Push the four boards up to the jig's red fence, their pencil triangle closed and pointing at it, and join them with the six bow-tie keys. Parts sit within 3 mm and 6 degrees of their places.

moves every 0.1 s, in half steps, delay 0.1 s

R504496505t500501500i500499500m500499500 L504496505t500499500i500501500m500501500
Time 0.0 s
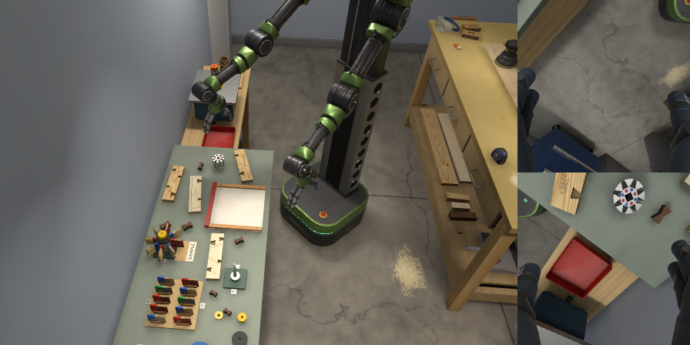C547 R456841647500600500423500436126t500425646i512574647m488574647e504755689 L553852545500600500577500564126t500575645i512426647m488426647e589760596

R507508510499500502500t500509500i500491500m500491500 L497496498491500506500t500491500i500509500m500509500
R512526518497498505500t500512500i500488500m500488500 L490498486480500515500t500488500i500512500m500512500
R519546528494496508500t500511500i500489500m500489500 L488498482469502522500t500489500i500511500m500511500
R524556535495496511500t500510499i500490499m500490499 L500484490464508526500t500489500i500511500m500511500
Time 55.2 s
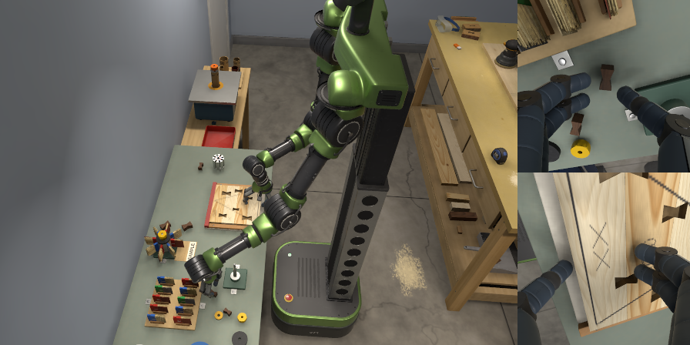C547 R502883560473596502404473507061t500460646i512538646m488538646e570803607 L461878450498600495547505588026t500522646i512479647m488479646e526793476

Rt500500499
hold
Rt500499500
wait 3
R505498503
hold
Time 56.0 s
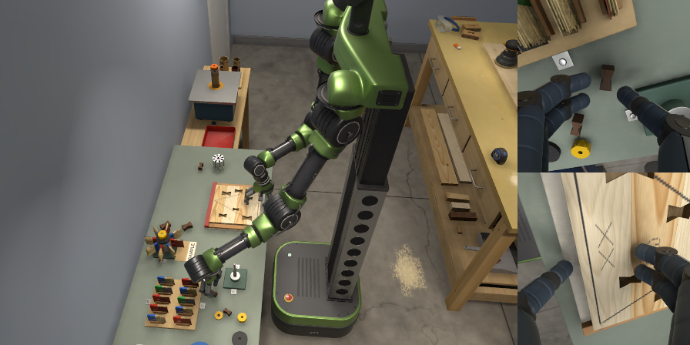C547 R502883560473596502404473507062t500459646i512538646m488538646e570803607 L461878450498600495547505588026t500522646i512479647m488479646e526793476

hold
hold
L504516501t500499500
L504536501t500496499i500503500m500502500
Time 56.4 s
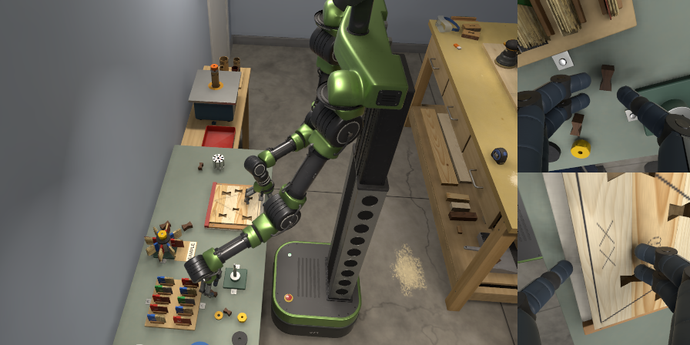C547 R503883560473596502404473507062t500459646i512538646m488538646e571803607 L461878450498600495547505588026t500522646i512479647m488479646e526793476

L504546501t500498500i500502500
L502542502t500496499i500503500m500503500
L502526502t500497500i500503500m500503500
L502514502t500495500i500505500m500505500
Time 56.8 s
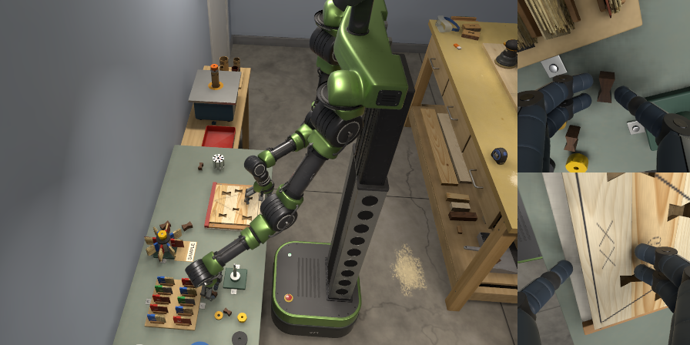C547 R503883560473596502404473507062t500459646i512538646m488538646e571803607 L461886450498600496547505588021t500519645i512481646m488481646e522791475

Li500505500
Lt500496500i500505500m500505500
Lt500496500i500505500m500505500
L502498502t500499500i500501500m500501500
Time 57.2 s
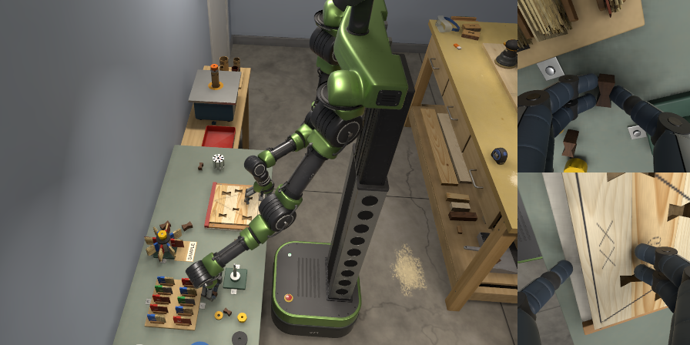C547 R503883560473596502404473507062t500459646i512538646m488538646e571803607 L461887450498600495547505588011t500514645i512486647m488486647e521790474

Lt500495498i500503499m500503499
R500496500 L502494502t500491496i500506497m500506497
R500472500 L502470502t500490496i500508497m500507497
R505446503 L503444510500498500500i500508497m500508497
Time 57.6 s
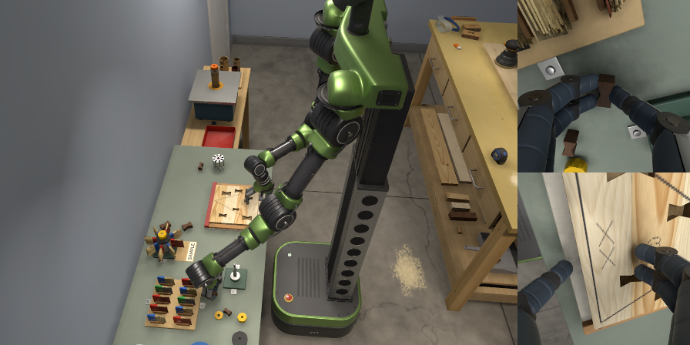C547 R503882560473596502404473507062t500459646i512538646m488538646e571803607 L461887450498600496547505588008t500512645i512488646m488487646e521790474

R526422514495500497500 L510432543500494500500
R550420527491498493500 L518438584500490500500
R576442540482498488500 L525458620500486500500
R588474548478496487500 L528476637500484500500
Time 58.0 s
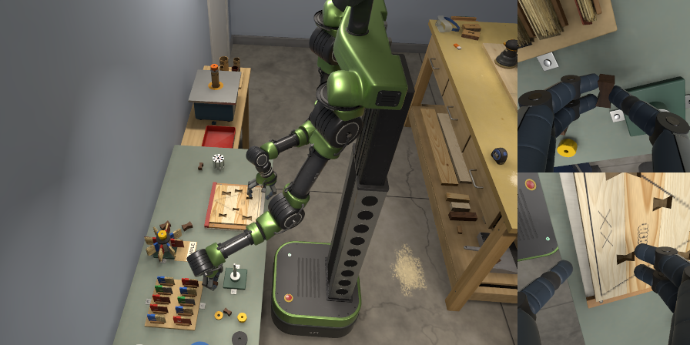C547 R507870562475597498403475508062t500459646i512538646m488538646e576803611 L463877458498600495543505590007t500512645i512488646m488487646e530795480

R579502543482498486500 L529492643502484500500
R557514530490498487500 L527498644502484500500
R530514514497500490500 L527500644502484502500
L526500642502482502500
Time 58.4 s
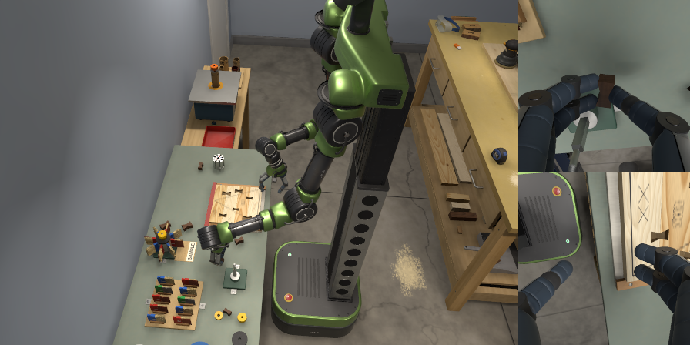C547 R520869569482598488402483508062t500459646i512538646m488538646e588801616 L467875483499600495535505594007t500512645i512488646m488487646e542800491

L526500642502482502500
L529498643502482500500
L529498643502484500500
L529498643502484500500
